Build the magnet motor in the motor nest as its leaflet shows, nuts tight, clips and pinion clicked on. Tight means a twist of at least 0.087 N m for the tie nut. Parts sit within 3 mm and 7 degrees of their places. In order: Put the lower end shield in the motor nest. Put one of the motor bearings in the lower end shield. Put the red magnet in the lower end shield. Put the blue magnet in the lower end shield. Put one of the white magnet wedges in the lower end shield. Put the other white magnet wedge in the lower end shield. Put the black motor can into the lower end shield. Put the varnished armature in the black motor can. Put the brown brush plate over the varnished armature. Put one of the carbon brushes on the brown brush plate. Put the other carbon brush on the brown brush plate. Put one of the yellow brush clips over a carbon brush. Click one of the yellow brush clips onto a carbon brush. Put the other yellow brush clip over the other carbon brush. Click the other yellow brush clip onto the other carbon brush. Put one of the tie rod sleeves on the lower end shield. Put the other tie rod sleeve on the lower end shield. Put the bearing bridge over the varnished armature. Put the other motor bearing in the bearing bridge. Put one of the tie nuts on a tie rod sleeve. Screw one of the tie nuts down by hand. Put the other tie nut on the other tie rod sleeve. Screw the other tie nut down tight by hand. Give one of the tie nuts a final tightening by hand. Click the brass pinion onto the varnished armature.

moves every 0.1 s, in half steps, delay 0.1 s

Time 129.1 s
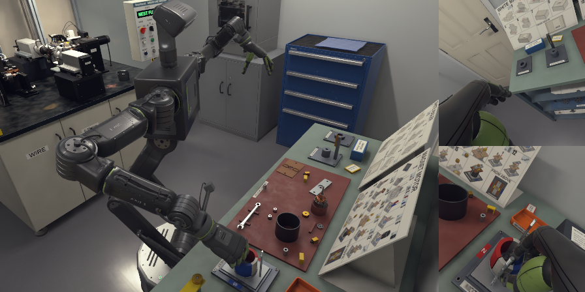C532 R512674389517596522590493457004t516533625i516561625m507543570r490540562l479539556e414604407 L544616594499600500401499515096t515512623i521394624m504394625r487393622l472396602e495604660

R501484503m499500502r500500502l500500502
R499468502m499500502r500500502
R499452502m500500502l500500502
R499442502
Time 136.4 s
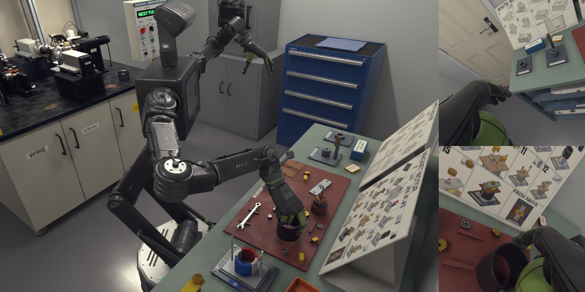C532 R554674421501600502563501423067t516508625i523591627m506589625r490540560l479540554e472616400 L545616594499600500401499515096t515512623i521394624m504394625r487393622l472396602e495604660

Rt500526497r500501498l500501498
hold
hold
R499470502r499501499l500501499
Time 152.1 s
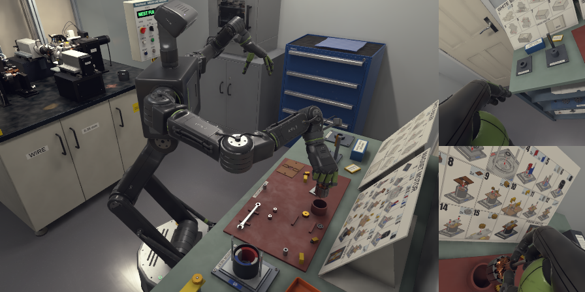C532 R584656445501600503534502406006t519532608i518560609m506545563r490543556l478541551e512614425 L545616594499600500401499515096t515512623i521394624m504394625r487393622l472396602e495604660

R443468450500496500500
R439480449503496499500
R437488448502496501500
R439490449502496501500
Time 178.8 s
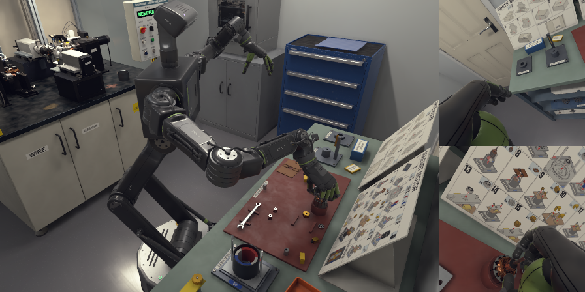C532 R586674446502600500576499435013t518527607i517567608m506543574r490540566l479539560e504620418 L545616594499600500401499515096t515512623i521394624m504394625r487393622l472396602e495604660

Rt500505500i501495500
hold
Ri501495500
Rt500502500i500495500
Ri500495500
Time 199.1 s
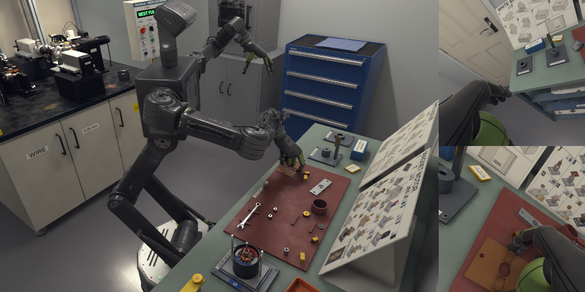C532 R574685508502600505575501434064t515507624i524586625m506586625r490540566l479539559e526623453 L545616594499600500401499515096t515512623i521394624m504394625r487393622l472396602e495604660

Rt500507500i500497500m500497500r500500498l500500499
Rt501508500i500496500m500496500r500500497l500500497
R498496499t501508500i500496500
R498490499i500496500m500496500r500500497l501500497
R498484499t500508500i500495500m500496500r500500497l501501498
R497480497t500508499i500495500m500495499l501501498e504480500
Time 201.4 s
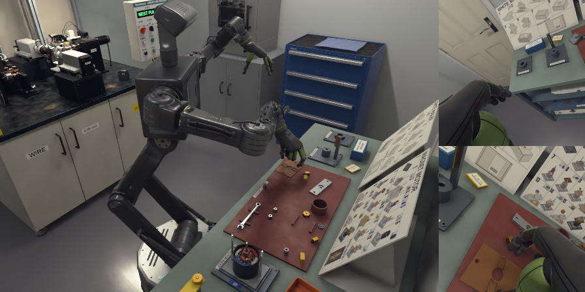C532 R574678508502600505575502434063t515508624i524586625m506585625r490540566l478539560e526619452 L545616594499600500401499515096t515512623i521394624m504394625r487393622l472396602e495604660

hold
hold
hold
R498518499
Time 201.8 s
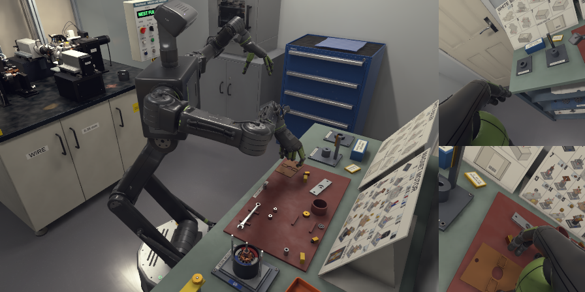C532 R573678508502600505574502433063t515508624i524586625m506585625r490540566l478539560e527619452 L545616594499600500401499515096t515512623i521394624m504394625r487393622l472396602e495604660

R498536499
R498536499
R497524497
R497510497
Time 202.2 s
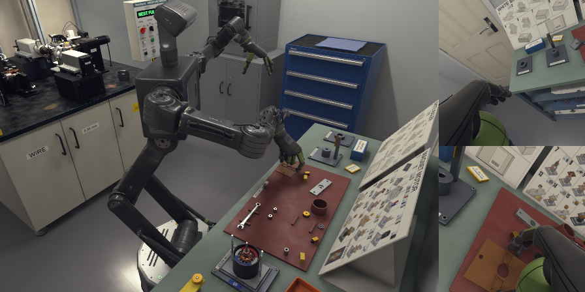C532 R573683509502600505574502433063t515508624i524586625m506585625r490540566l478539560e526622453 L545616594499600500401499515096t515512623i521394624m504394625r487393622l472396602e495604660

hold
hold
Rt500505500i500498500m500498500r500500499l501500499
Rt500509500i500496500m500496500r500500497l501500497
R496498498
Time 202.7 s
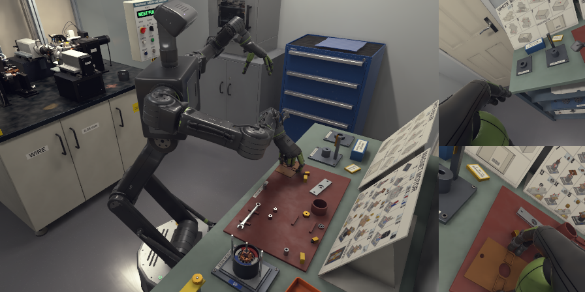C532 R573685508502600505574501433062t515508624i524585625m506585625r490540566l479539559e526623453 L545616594499600500401499515096t515512623i521394624m504394625r487393622l472396602e495604660

R496494498t500508500i500496500m500496500r500500497l500500497
R498488499t500508500i499495500m500495500r500500497l500500498
R498482499t500507499i499495500m500494499l501500498
R498480499t500508499i500496500r500500497l501501498
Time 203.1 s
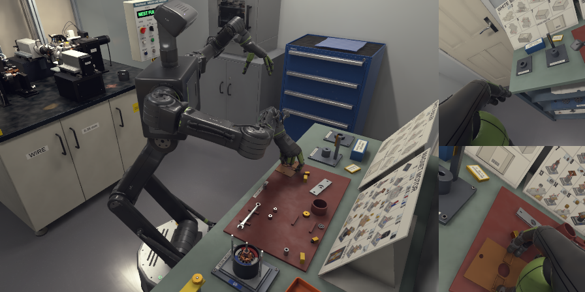C532 R573683509502600505574502433052t515515625i523580625m506583626r490540562l479539556e526623453 L545616594499600500401499515096t515512623i521394624m504394625r487393622l472396602e495604660

Rl501501498e504486502
Rr500501497l500500498
Rl500500498
Rr500501498
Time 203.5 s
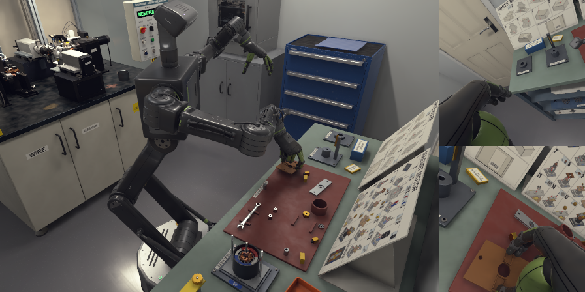C532 R573681509502600505574502433050t515515624i524577625m506584626r490540559l479540553e527620453 L545616594499600500401499515096t515512623i521394624m504394625r487393622l472396602e495604660

R496484494
R494460489500498500500r500501498l500501499
R486442470501490498500
R474438444501478498500
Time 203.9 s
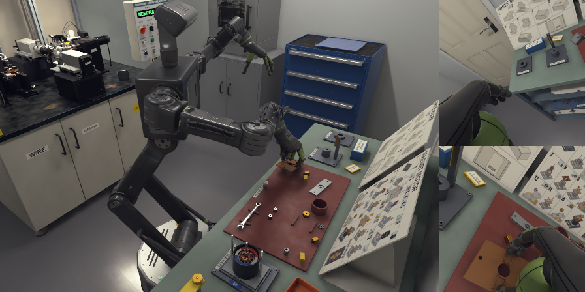C532 R573676507502600505575502434050t515515624i524577625m506584626r490541557l478541552e526619451 L545616594499600500401499515096t515512623i521394624m504394625r487393622l472396602e495604660

R462448419503470499500r500502499l500501499
R456462408503464497500e431468380
R455470405503462497500
R455474405504462500500
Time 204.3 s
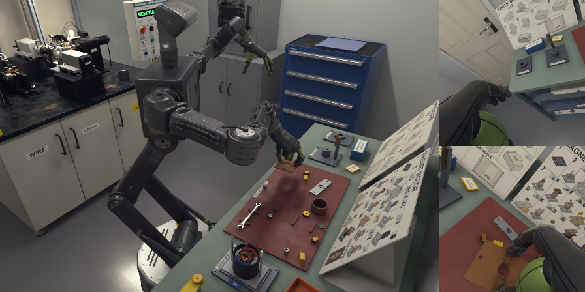C532 R565666490504600507588500453050t515515624i524577625m506584626r490543556l478542551e516612430 L545616594499600500401499516096t515512623i521394624m504394625r487393622l472396602e495604660

R455476405504464500500
R456476404503464499500
R456476404503462499500
R458476404504462500500
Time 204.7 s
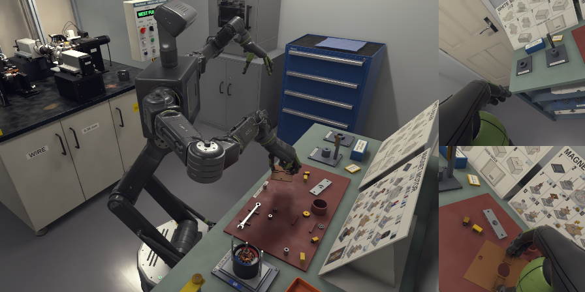C532 R556661470503599510598499479050t515515624i524577625m506584626r490543556l478542551e492608408 L545616594499600500401499515096t515512623i521394624m504394625r487393622l472396602e494604660

R456476404504462500500
R456476404504462500500
R458476404502462501500
R458476404502462501500
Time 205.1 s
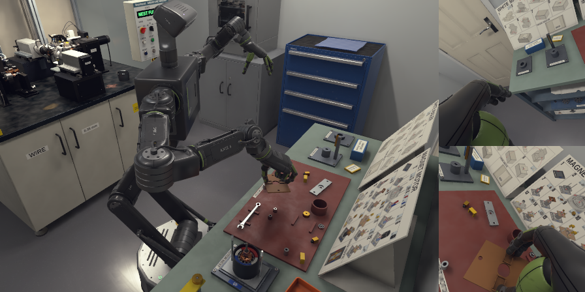C532 R547656449500599514600499507050t515515624i524577625m506584626r490543556l478542551e463606398 L544616594499600500401499515096t515512623i521394624m504394625r487393622l472396602e495604660

R458476404504462502500
R458476404504462502500
R457478406504460502500
R456476408504460500500
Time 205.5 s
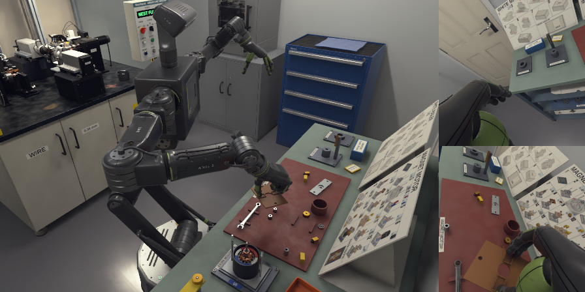C532 R538651428497599515594498533050t515515624i524577625m506584626r490543556l478542551e445606397 L544616594499600500401499515096t515512623i521394624m504394625r487393622l472396602e495604660

R456476408504460502500t501510499i500497500m500491499
R458476409502462501500t501507499i500495499m500494499
R458478409501462503500t500501501i500496500m500497501r500497510l501497509
R469484433501470503500t499500501i500496500m500497501
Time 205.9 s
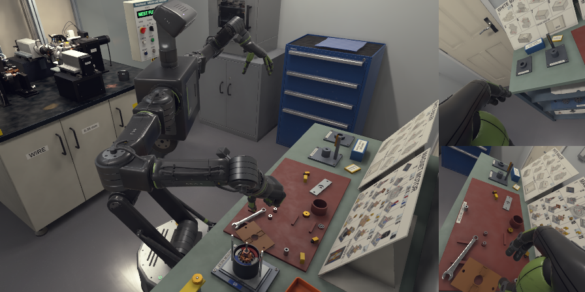C532 R529646408493599515581496558033t516526623i524574625m506574624r490543556l478542551e441605398 L544616594499600500401499515096t515512623i521394624m504394625r487393622l472396602e495604660

R487492473i500496501m500497501
Rt500499500i500501500m501500500
Rt500505499i500498499m500498499l500500499
R500500506501502498500t500488500i500511500m500510500l500501500
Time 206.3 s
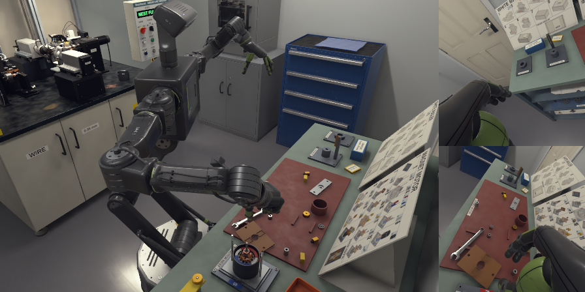C532 R526645402491598515575497566032t515524624i524571625m506572625r490540566l479539560e444605397 L544616593499600500401499515096t515512623i521394624m504394625r487393622l472396602e495604660

R501510513500504496500t500475500i500522500m500521500
R502530522500508496500t500474500i500522500m500522500l500500501
R502554531499510493500t500484500
R502572536499512493500m500505500
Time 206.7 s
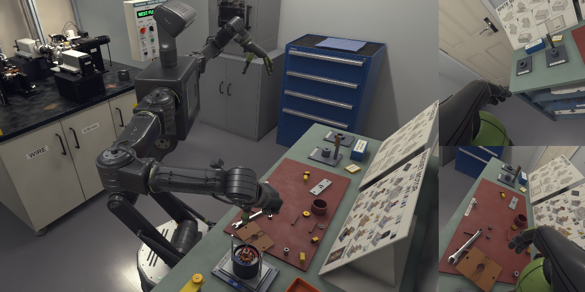C532 R527650405495599515578495563076t515502624i524592625m506593625r490540566l479539560e442605398 L544616594499600500401499515096t515512623i521394624m504394625r487393622l472396602e495604660

R502580538499512493500
R504580536499512491500
R503578534499512491500
R503572529499510493500
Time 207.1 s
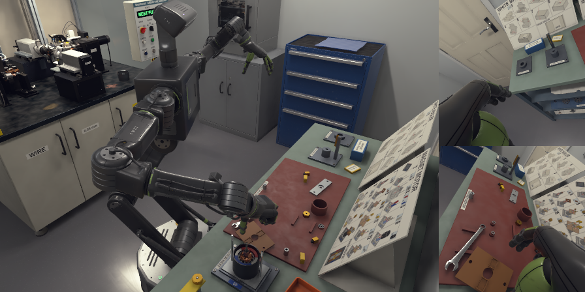C532 R528667412501599515583491555081t515498625i524594625m506595625r490540566l478539560e438606398 L544616594499600500401499515096t515512623i521394624m504394625r487393622l472396602e495604660

R502558520498506495500
R500538511
R498518504
hold
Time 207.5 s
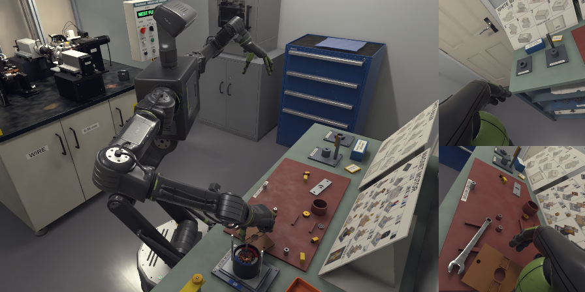C532 R529678416504599514585489552081t515498625i524594625m506595625r490540566l478539560e439606398 L544616594499600500401499515096t515512623i521394624m504394625r487393622l472396602e495604660

hold
R500496500
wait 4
R501498503
hold
R501498503
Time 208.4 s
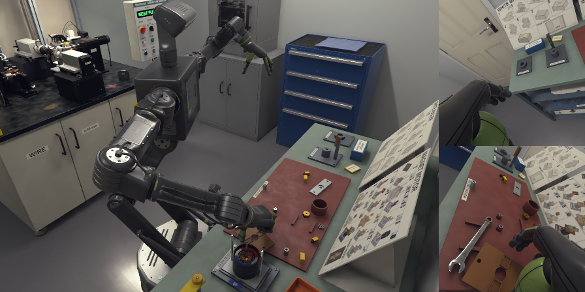C532 R529678416504599514585489552081t515498625i524594625m506595625r490540566l478539560e439606398 L544616594499600500401499515096t515512623i521394624m504394625r487393622l472396602e495604660

hold
hold
R498518499501502498500
R498538499499504497500
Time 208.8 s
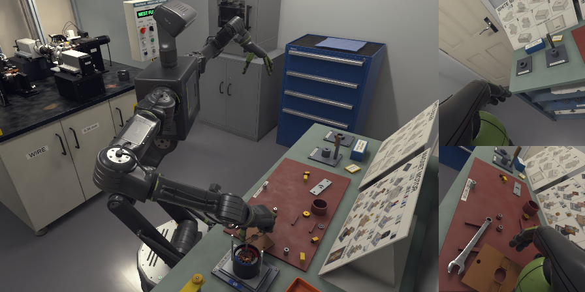C532 R529679416505599514585489552081t515498625i524594625m506595625r490540566l478539560e439606398 L544616594499600500401499515096t515512623i521394624m504394625r487393622l472396602e495604660

R498536499
R499524502
R500510500
R499502502
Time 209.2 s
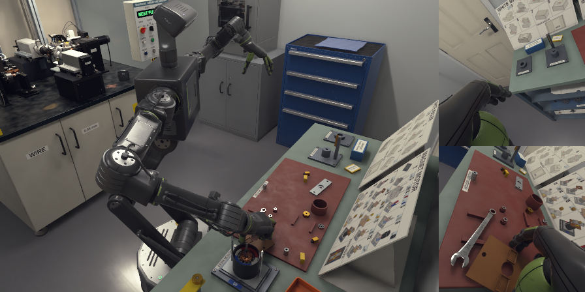C532 R529686416506599513585488551081t515498625i524594625m506595625r490540566l478539560e441607398 L544616594499600500401499515096t515512623i521394624m504394625r487393622l472396602e495604660

hold
hold
Rt500505500i500492500m500494500
Rt500511500i500486500m500488500
Rt500511500i500487500m500488500
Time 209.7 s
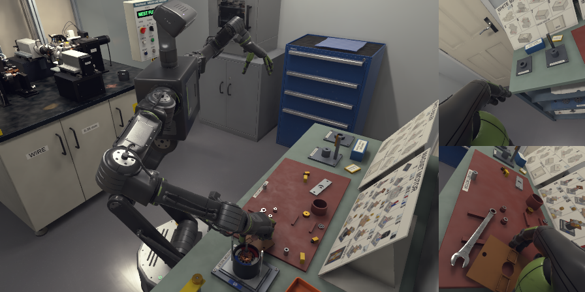C532 R529686416506599513585488551076t515500625i524590625m506593625r490540566l478539560e441607398 L544616594499600500401499515096t515512623i521394624m504394625r487393622l472396602e495604660

Rt500498500i500499500m500488500
Rt501506500i499497500m500501500l500500499
Rt501514501i499494501m500499500r500500497l501500497
Rt502520500i499492500m500498499
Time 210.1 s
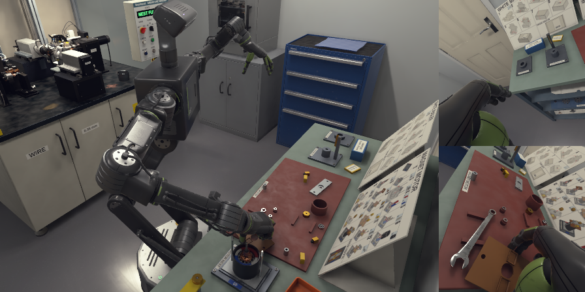C532 R529686416506599513585488551071t515501624i524587625m507587625r490540566l478539559e441607398 L544616594499600500401499515096t515512623i521394624m504394625r487393622l472396602e495604660

Rt501518500i499491500m500495500r500500497l501501497
R500500500i499489500m499494500r500500497l501500497
Rr500500497l500500498
R500498500r500500497l500500498
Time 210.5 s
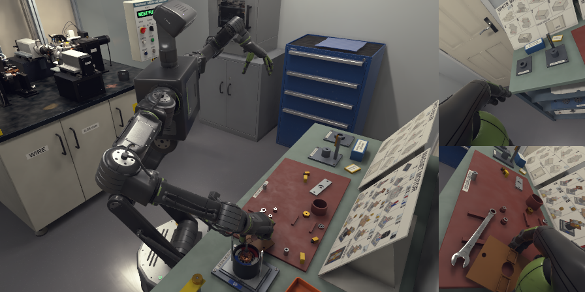C532 R529686416506599513585488551069t515504625i524587626m506588625r490540561l479539555e441607398 L544616594499600500401499515096t515512623i521394624m504394625r487393622l472396602e495604660

R500494500
R500488500r500501497l500501498
R500480500
R500474500
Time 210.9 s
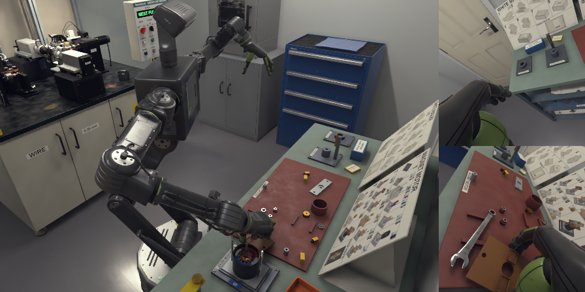C532 R529684415506599513585488551069t515504625i524587626m506588625r491540558l479540553e441607398 L544616594499600500401499515096t515512623i521394624m504394625r487393622l472396602e495604660

R499480502m500494499r499501499l500501498
hold
hold
Rr500501499
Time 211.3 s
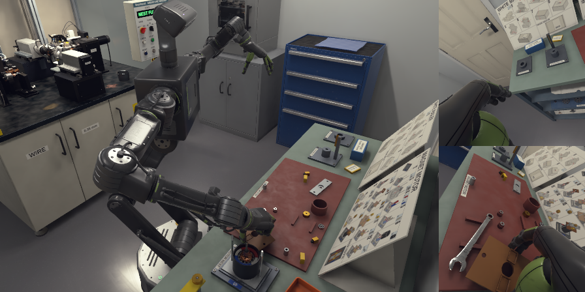C532 R529681416506599513585488551069t515504625i524587626m506588625r490541557l478541551e439606398 L544616594499600500401499515096t515512623i521394624m504394625r487393622l472396602e495604660

R500494500
R500472500
R499446502
R496422498500498500500
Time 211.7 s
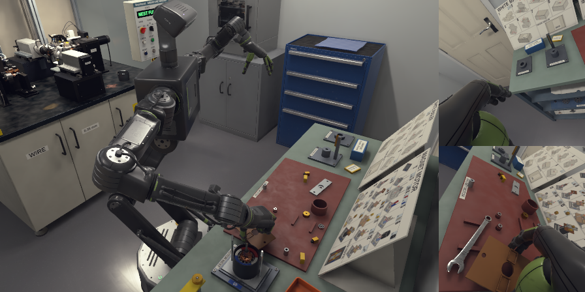C532 R529678415506599513585488551069t515504625i523587626m506588625r490542556l478541551e439606398 L544616593499600500401499515096t515512623i521394624m504394625r487393622l472396602e495604660

R495406491500496500500
R488410471497488503500
R482424449494478504500
R479442426493472506500
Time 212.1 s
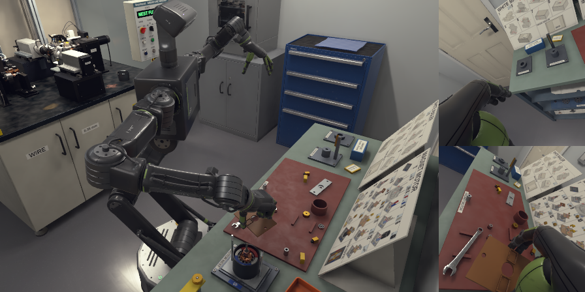C532 R527660411504599512582490556069t515504625i523587626m506588625r490542556l478541551e434604399 L544616594499600500401499515096t515512623i521394624m504394625r487393622l472396602e495604660

R475456416493468506500
R473474413491466505500
R475488420491468505500
R483512447494478504500t500516500r500501500l500501500
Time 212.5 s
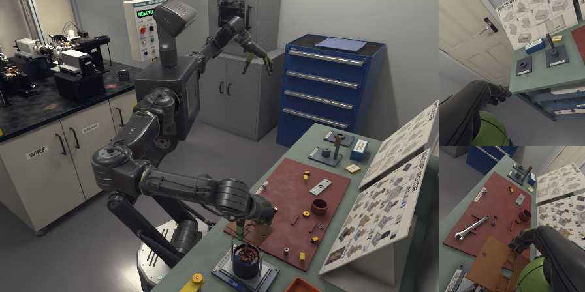C532 R521652393499600506567496574069t515504625i523587626m506588625r490542556l478541551e439605398 L544616593499600500401499515096t515512623i521394624m504394625r487393622l472396602e495604660

R491530475497488501500
R497524492
hold
hold
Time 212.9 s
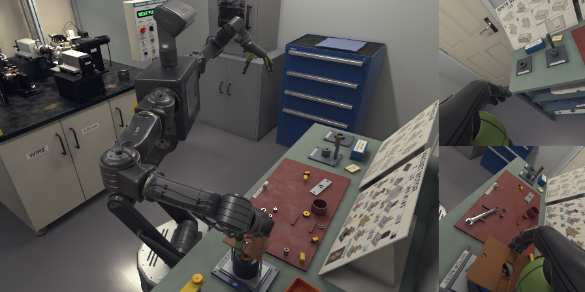C532 R520656388498600504561498579069t514504625i523587626m506588625r490543556l478542551e443606397 L544616593499600500401499515096t515512623i521394624m504394625r487393622l472396602e495604660

hold
R499504502499502502500
R499510502
R498512504501500503500
R499508502
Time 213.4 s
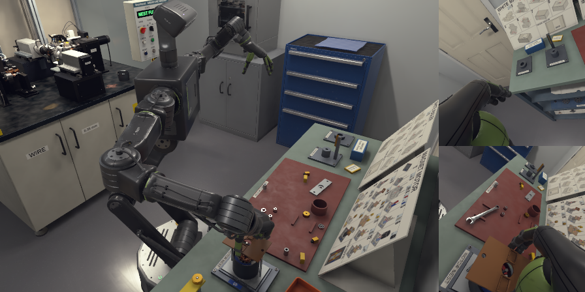C532 R519658388497600504562499579069t514504625i523587626m506588625r490543556l478542551e443606397 L544616593499600500401499515096t515512623i521394624m504394625r487393622l472396602e495604660

hold
hold
hold
R497516501
R497534501
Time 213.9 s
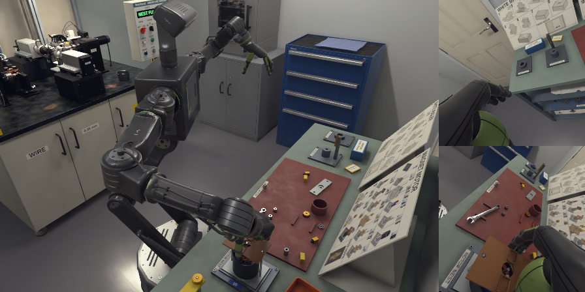C532 R520659388496600504562499579069t514504625i523587626m506588625r490543556l478542551e444606397 L544616593499600500401499515096t515512623i521394624m504394625r487393622l472396602e495604660

R499538502
R499530502
R499516502
R499504502
